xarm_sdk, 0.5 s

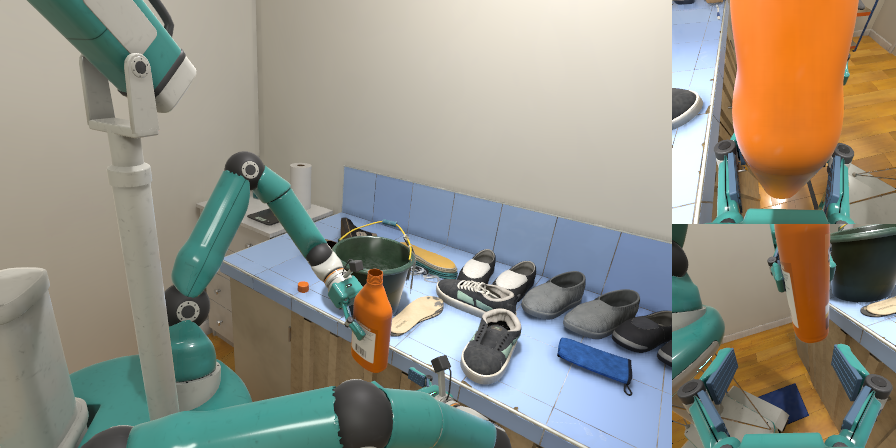R 508 48 125, -49 86 -16, 87 47 -12, 96. L 485 171 166, 49 -75 -44, -85 -53 -4, 60. Camera 296 -619 744, 11 92 -37, 99 -10 5
right.set_servo_cartesian([508.1, 47.9, 124.9, -142.9, -78.1, 82.0])
right.set_gripper_position(850)
left.set_servo_cartesian([484.9, 171.4, 165.9, -174.7, -63.7, -62.5])
left.set_gripper_position(532)

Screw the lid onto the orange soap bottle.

right.set_servo_cartesian([503.6, 111.5, 91.1, -176.0, -77.9, 115.8])
left.set_servo_cartesian([480.3, 150.6, 128.8, -179.5, -64.7, -60.5])
left.set_gripper_position(445)
